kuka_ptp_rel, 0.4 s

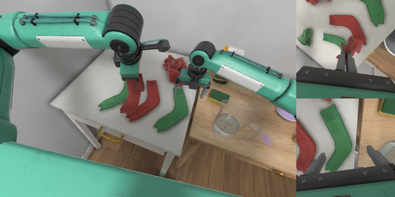R joints 73 27 -77 99 76 -97 69, 572 -80 875, 0 0 -100, 0 -100 0, 110. L joints 96 40 -81 131 80 -101 8, 476 140 1035, 37 8 -93, -91 -16 -37, 4. Torso joints 586. Base. Head 12 52. Camera 129 16 1369, 60 13 -79, 21 -98 0

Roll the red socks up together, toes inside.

L: PTP_REL {A1 -1.20, A2 -1.32, A3 -0.71, A4 -1.25, A5 -0.75, A6 0.60, A7 0.22}
L: GRIP(4.6)
